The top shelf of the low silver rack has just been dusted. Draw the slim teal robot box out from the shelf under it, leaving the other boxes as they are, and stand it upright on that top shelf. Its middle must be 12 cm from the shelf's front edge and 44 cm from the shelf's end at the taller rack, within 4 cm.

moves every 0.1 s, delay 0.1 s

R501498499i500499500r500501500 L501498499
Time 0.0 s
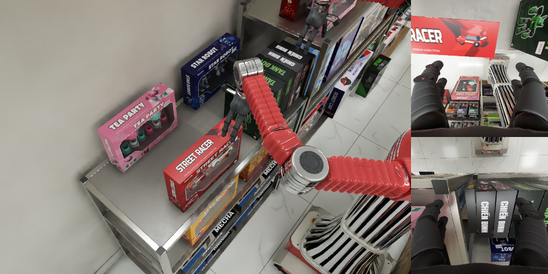C553 R607711534500600500435500424126t518426647i518574647m482574647r482426647e688663527 L529720432500600500565500576126t518574647i518426647m482426647r482574647e558675357

Ri500496500r500504500
Ri500481505r500519505
Ri500478505r500522505
Ri500478504r500522504
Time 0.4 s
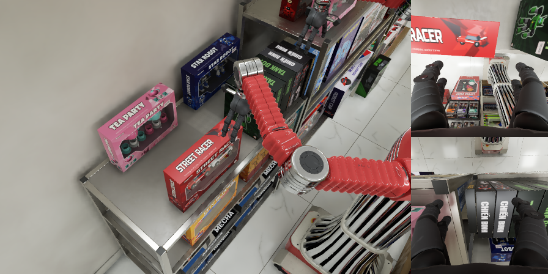C553 R607710534500600500435500424117t518426647i518559651m482574647r482441651e688663527 L529720432500600500565500576126t518574647i518426647m482426647r482574647e558675357

Ri500478502r500522502
Ri500478500r500522500
Ri500478499r500522499
Ri500479497r500521497
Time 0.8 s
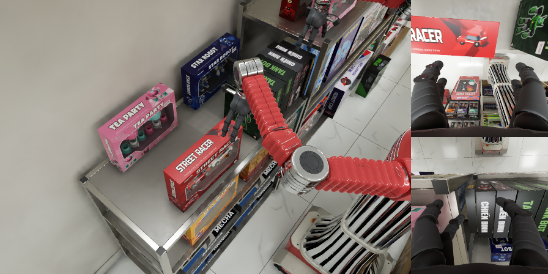C553 R607710534500600500435500424090t518426647i518532652m482574647r482468652e688663527 L529720432500600500565500576126t518574647i518426647m482426647r482574647e558675357

Ri500479496r500521496
Ri500480494r500520494
Ri500480493r500520493
Ri500481492r500519492
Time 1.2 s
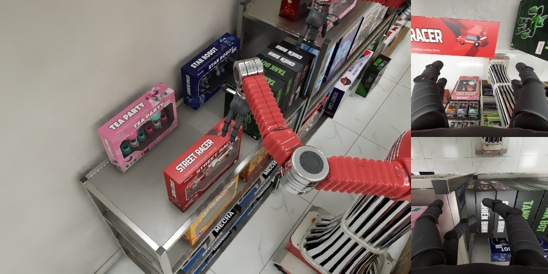C553 R607710534500600500435500424065t518426647i518507646m482574647r482493646e688663527 L529720432500600500565500576126t518574647i518426647m482426647r482574647e558675357

Ri500482490r500518490
Ri500483489r500517489
Ri500487490r500513490
R502498499i500491491r500509491
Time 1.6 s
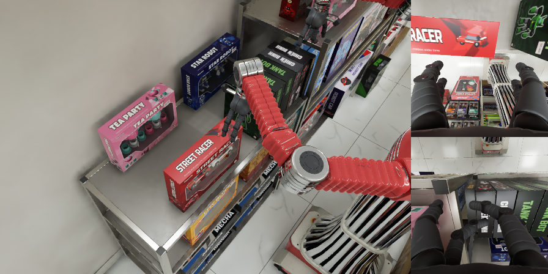C553 R607710534500600500435500424044t518426647i518486634m482574647r482514634e688663527 L529720432500600500565500576126t518574647i518426647m482426647r482574647e558675357

R502497499i500495493r500505493
Ri500497494r500503494
Ri500497494r500503494
Ri500498494r500502494
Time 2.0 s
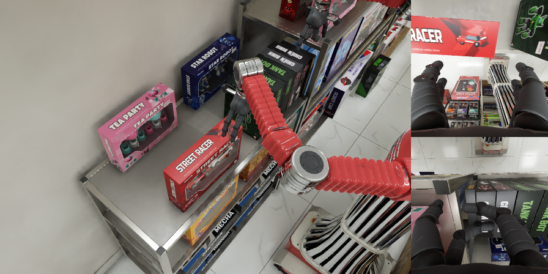C553 R607710534500600500435500424038t518426647i518480625m482574647r482520625e688663527 L529720432500600500565500576126t518574647i518426647m482426647r482574647e558675357

R502498497i500498494r500502494 L502498499501499500500t500498500i500502500m500502500r500498500
R510494491i500498494r500502494 L509496499502497498500t500494500i500506500m500506500r500494500
R520489484500499502500i500499494r500501494 L518494499505494496500t500491500i500509500m500509500r500491500
R532485476498497507500i500499494r500501494 L532496498509488492500t500490500i500510500m500510500r500490500
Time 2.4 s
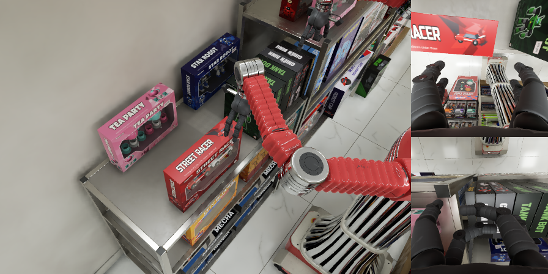C553 R611708530499600500435499424036t518426647i518478617m482574647r482522617e693662528 L532719432503600504562495578120t518568647i518432647m482432647r482568647e558675354

R539485471495495512500i500499494r500501494 L542503497512484487500t500491500i500510500m500510500r500490500
R538492473494493515500i500500494r500500494 L545513498513482484500t500493500i500510500m500510500r500490500
R532500477493492516500i500500494r500500494 L543521500513482482500t500494500i500510500m500510500r500490500
R524507482493491516500i500500494r500500494 L539527503513482481500t500495500i500511500m500511500r500489500
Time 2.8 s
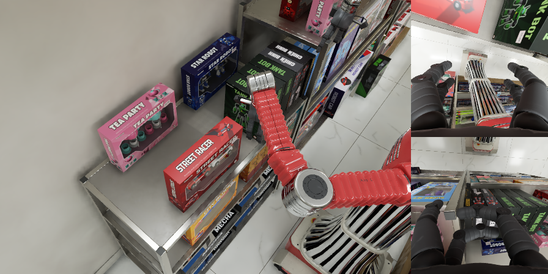C553 R626706518476597490447478418035t518426647i518477608m482574647r482523608e717666536 L553726433523593527532466588094t518556647i518446647m482446647r482554647e559683340

R518512486494491515500i500500494r500500494 L536529506513483480500t500494500i500504500m500504500r500496500
R513515489495491514500i500500494r500500494 L535531510513483480500t500493500i500504500m500504500r500496500
R510516491496490513500i500501494r500499494 L533532513512483480500t500501500
R507517494497490512500i500501494r500499494 L531533517512482480500t500493500i500519499m500519499r500481499e506518485
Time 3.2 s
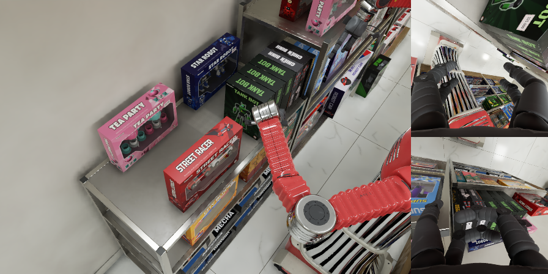C553 R631712514460590481462465414036t518426647i518478602m482574647r482522602e733676538 L566737437537580548502448585084t518551647i518451647m482451647r482549647e562693329

R504517497497491512500 L529532521512482480500t500501500i500501500m500501500r500499500
R503520499498491512500 L528532523511482480500t500497500i500498500m500498500r500502500
R503521500500491512500 L527532524511481481500t500499500
R504522501501492512500 L526531524510480482500
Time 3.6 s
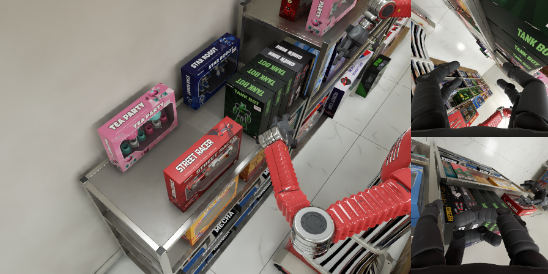C553 R631720513448581473481458411036t518426647i518478598m482574647r482522598e743684538 L579751448541559570463440572078t518549647i518454647m482454647r482546647e564701326

R506524501501493512500 L526531524510480482500
R508525500502493513500 L527531525509479483500
R509526497503494514500 L528531524507478484500
R509526495503496515500 L529529523506479484500e493512530
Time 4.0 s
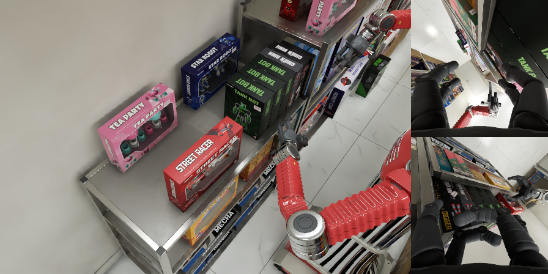C553 R634731512436571469498459409036t518426647i518478598m482574647r482522598e753691535 L590764459529540587430447548078t518548647i518454647m482454647r482546647e563710331

R509524495503497515500 L527526521505480485500e493513535
R507524493502497516500 L527528521503479486500e496522540
R504525491502498517500 L529530523501477485500
R500524490503500517500 L530529525500476485500
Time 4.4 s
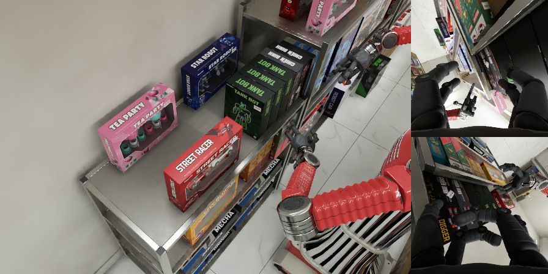C553 R636742509423555469511464407036t518426647i518478598m482574647r482522598e763696531 L601776468508531595409464520078t518548647i518454647m482454647r482546647e562720348

R497523489503502517500 L530528527499475486500
R495521489503502515500 L525524527499477488500
R493517490503502512500e491507503 L521519525499480491500
R492514490503503510500e485497508 L517516524498482492500
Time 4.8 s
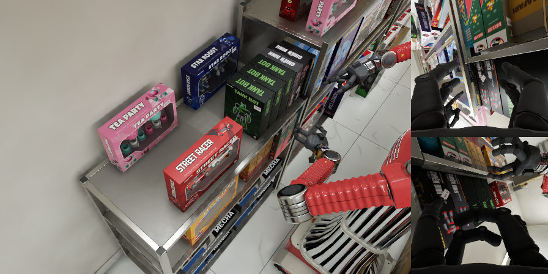C553 R634751505412539473516472406036t518426647i518478598m482574647r482522598e762701531 L611787480483533593402482489078t518548647i518454647m482454647r482546647e571738367

R491511490503503508500e477491510 L515514524498483493500
R492511493504503505500e477491510 L512512523499485494500
R492511493504503504500e477495509 L512511523499485495500e528522533
R492511491505503504500 L513513524499483495500e534521535
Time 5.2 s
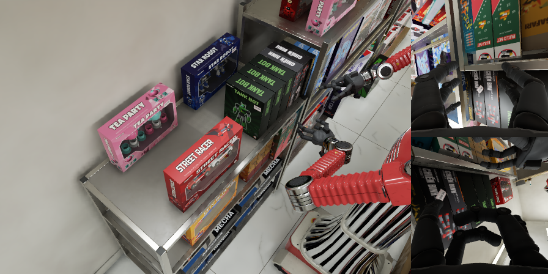C553 R629756502407531479514478403036t518426647i518478598m482574647r482522598e753698535 L617794490465537586406491466078t518548647i518454647m482454647r482546647e582750382

R489513488507504503500e471503508 L516516531499479494500e548525542
R487516487509505500500e466506508 L518519536499475494500e560525547
R488516488510505498500e468505507 L519518533499476495500
R491513489509504496500e472505504 L519515527500479495500
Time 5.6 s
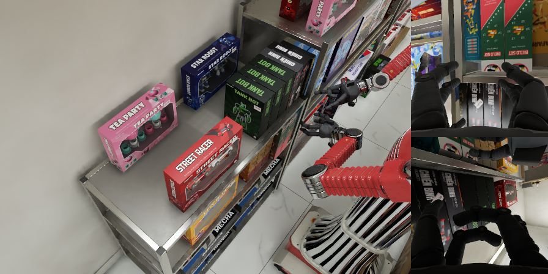C553 R624763498406532489508490401036t518426647i518478598m482574647r482522598e740699538 L623802503442542570422497437078t518548647i518454647m482454647r482546647e606759401

R495509491508503496500e478501503 L517511518500484496500
R497505493506502497500e484500502 L513507511499489498500
R498502496503501498500e492501501 L507503505499494499500
R500501499
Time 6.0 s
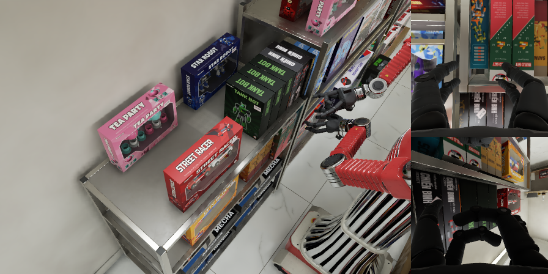C553 R622766495407537495505499400036t518426647i518478598m482574647r482522598e733700539 L628806509432545558435500424078t518548647i518454647m482454647r482546647e621761410

hold
hold
hold
hold
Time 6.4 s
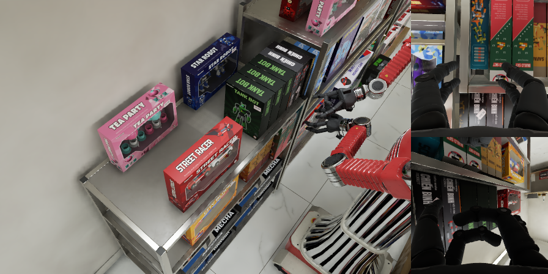C553 R622766495407537495505498400036t518426647i518478598m482574647r482522598e733700539 L628806509432545558435500424078t518548647i518454647m482454647r482546647e621761410

hold
L501498499
hold
L500498500
